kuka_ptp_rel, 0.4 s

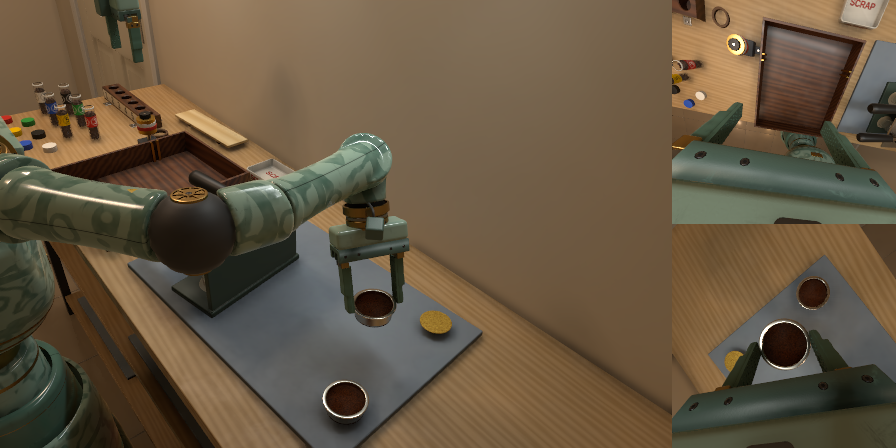R joints 109 65 -105 79 -145 120 84, 497 -551 143, -13 -36 -92, -93 38 -2, 69. L joints 143 44 -111 98 162 -119 91, 466 235 337, -1 1 -100, 0 -100 -1, 110. Torso joints 282. Base. Camera 45 -960 694, 55 61 -56, 76 -65 4

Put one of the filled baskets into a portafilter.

R: PTP_REL {A1 8.94, A2 2.52, A3 -0.89, A4 20.58, A5 -3.29, A6 10.72, A7 -2.60}
R: GRIP(55.1)
